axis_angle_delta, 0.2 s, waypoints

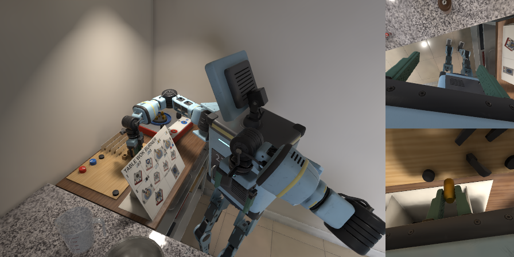R 300 -491 988, -11 17 -98, -82 -57 -1, 21. L 326 166 1287, 0 0 -100, 0 -100 0, 110. Base. Camera 762 402 1825, -59 -60 -54, -76 65 10

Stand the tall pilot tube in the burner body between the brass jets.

right position: -3.1 -2.8 4.0; rotation: -0.04 0.14 0.99 3.5; gripper: 1.1
left position: 0.0 0.0 0.0
base: 0.0 0.0 0.0
